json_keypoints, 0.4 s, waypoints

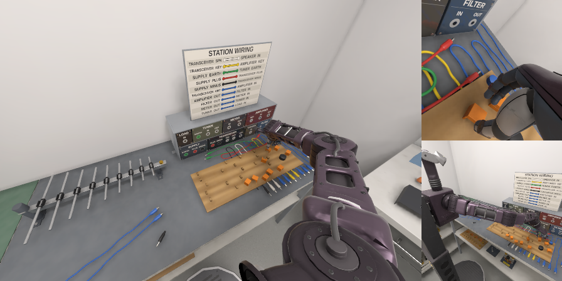R 468 -602 902, 0 0 -100, 27 -96 0, 31, tips 13 17 105, 20 61 105, 6 61 106, -8 34 56, -17 33 50. Base. Head -28 42. Camera 124 -43 1453, 65 -35 -67, -47 -88 0
{"arm": {"points": [468.0, -602.8, 1022.0, 460.9, -577.9, 902.1, 474.7, -626.8, 901.9], "thumb": [12.5, 17.4, 104.9], "index": [20.2, 60.9, 105.2], "middle": [5.7, 60.7, 105.7], "ring": [-8.0, 33.6, 55.8], "little": [-17.4, 33.3, 49.6]}, "base": [0.0, 0.0, 0.000], "head": [-0.490, 0.734]}

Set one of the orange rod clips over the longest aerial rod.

{"arm": {"points": [467.7, -602.0, 1000.7, 461.8, -581.3, 880.8, 473.3, -621.9, 880.7], "thumb": [12.5, 24.4, 103.9], "index": [20.2, 55.9, 105.2], "middle": [5.7, 54.7, 104.7], "ring": [-8.1, 33.7, 55.9], "little": [-17.2, 33.3, 49.5]}, "base": [0.0, -0.2, 0.000], "head": [-0.487, 0.734]}
